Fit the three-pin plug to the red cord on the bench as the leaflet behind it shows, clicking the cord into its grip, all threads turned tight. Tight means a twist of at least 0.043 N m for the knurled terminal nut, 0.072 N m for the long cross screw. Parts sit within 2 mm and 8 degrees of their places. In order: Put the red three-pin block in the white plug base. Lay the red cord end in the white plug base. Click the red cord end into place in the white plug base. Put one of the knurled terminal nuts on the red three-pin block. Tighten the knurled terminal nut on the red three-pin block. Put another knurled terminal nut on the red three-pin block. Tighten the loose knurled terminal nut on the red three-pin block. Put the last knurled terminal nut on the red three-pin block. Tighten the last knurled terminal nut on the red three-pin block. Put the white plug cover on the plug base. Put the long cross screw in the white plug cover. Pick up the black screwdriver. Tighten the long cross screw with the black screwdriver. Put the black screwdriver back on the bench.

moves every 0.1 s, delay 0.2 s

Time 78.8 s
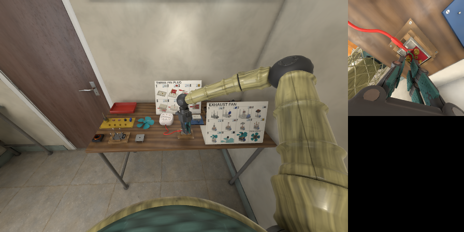C541 R524659391516596476582500558016e604541353

R501501503500477499500
R501500501500491500500
R500500500
hold
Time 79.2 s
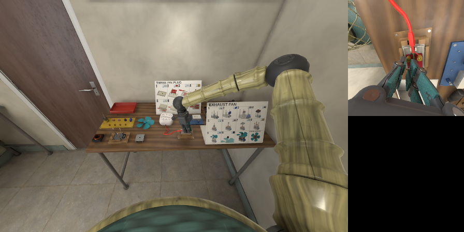C541 R525660393527596490535500594011e601540354

hold
R498500497500520500500
R497500495500540500500
R495500495500552500500
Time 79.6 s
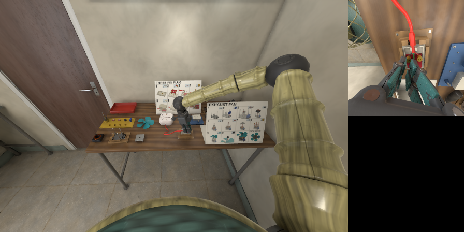C541 R525660393527596490534500594011e601540354

R494500495500558500500
R493501496500560500500
R492501497500560500500
R492501499500560500500
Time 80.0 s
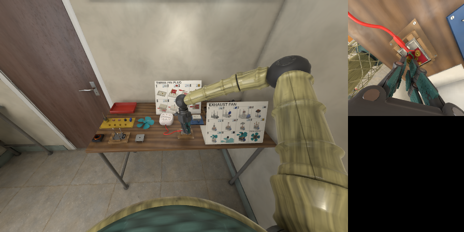C541 R524660391514596474587500549011e603541353

R492501501500560500500
R493501503500558500500
R493501504500556500500
R495501504500547500500
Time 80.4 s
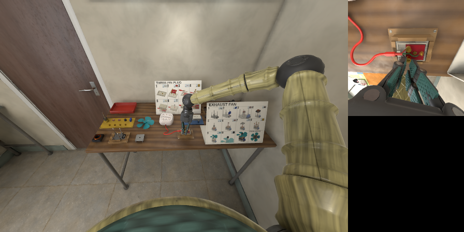C541 R520660391489596473593500463011e610539350

R497501503500536500510
R498501502500520500506
hold
hold
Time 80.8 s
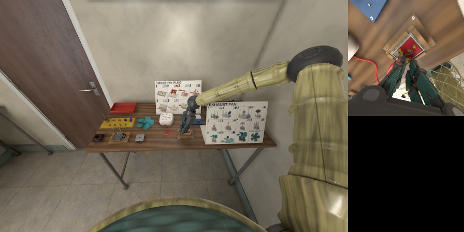C541 R518660392474596486548500412011e612531346

R500499499500498500500
R501498497500482500500
R502497496500463500500
R504498496500451500500e498518509
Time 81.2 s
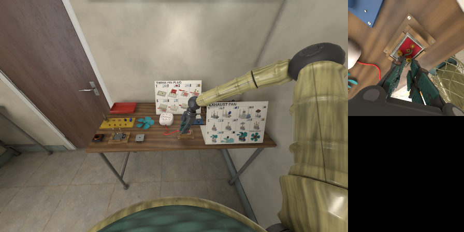C541 R518660392473596487543500410017e611530345

R506499496500445500500
R506499497500442500500
R507500498500441499500
R507500500500440499500
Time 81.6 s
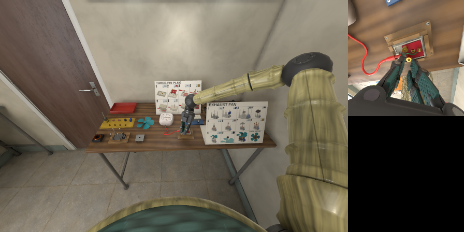C541 R520660390489596473594501465017e610540350

R507499502500440500500
R507500503500440500500
R506501504500441499500
R504502504500450499500
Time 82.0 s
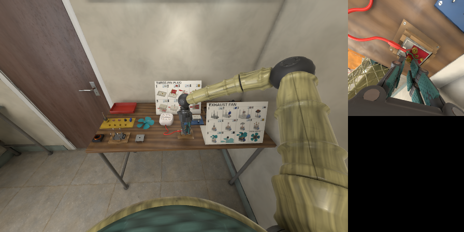C541 R523660390511596473591501540017e605541353

R502502504500462499483
R501501503500478500500
R501500501500492500500
hold
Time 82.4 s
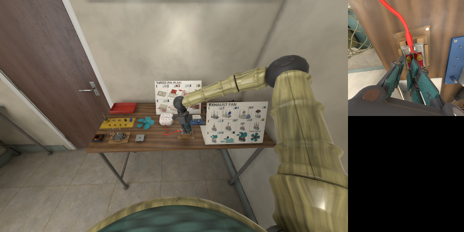C541 R525660392527596488541500591017e601540354

R499500500500502500500
R498500498500517500500
R497500495500535500500
R496500494500549500500
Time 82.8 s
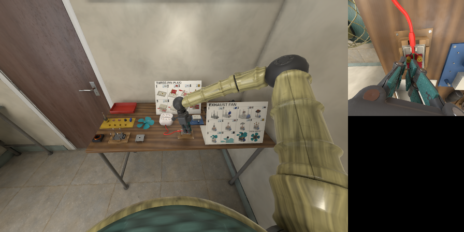C541 R525660393527596490535500594011e601540354

R494500494500556500500
R493500496500559500500
R492500497501560500500
R492500499501560500500
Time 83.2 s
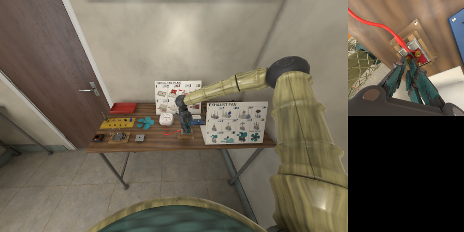C541 R524660391515596475585500553011e603542353

R492500501500560500500
R493500502500559500500
R493500504500558500500
R494500504500549500500
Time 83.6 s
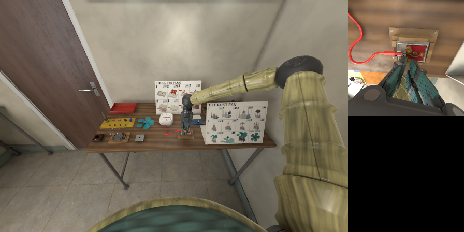C541 R520661390491596472595500468011e610540350

R496500503500538500510
R498500502500523500506
R499500501500509500500
hold
